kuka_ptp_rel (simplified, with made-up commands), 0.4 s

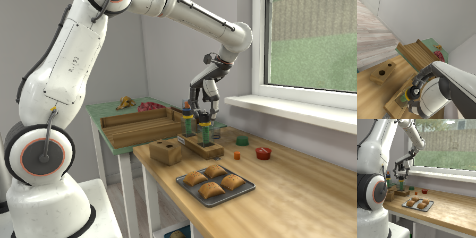R joints -10 24 86 11 90 -132, 584 221 974, 2 0 -100, -23 97 -1, 49, tips 21 32 177, 33 102 178, 9 101 178, -14 57 93, -30 56 84. Torso joints 440. Base. Camera 127 -556 1192, 39 88 -25, 90 -42 -7

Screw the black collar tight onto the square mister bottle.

PTP_REL {A1 -2.86, A2 9.92, A3 -15.13, A4 -18.16, A5 24.54, A6 -28.37}
GRIP(36.7)
SET_thumb({thumb_x 0.1, thumb_y 4.3, thumb_z 0.0})
SET_index({index_x 0.0, index_y -7.4, index_z -0.9})
SET_middle({middle_x 0.0, middle_y -7.2, middle_z -1.0})
